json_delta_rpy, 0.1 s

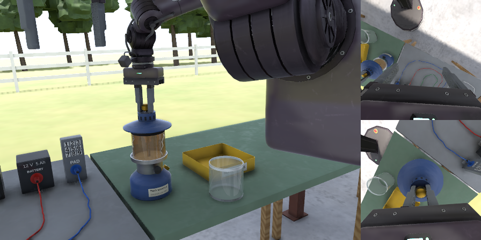R 573 -59 274, 1 0 -100, 95 31 1, 24. L 404 263 467, 0 0 -100, 0 100 0, 110. Base. Camera -53 536 452, 62 -75 -25, -78 -63 -4

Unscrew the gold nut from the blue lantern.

{"right": {"position": {"x": -0.2, "y": 0.9, "z": 0.1}, "rotation": {"roll": 0.0, "pitch": 0.0, "yaw": 8.9}, "grip": 0.12}}
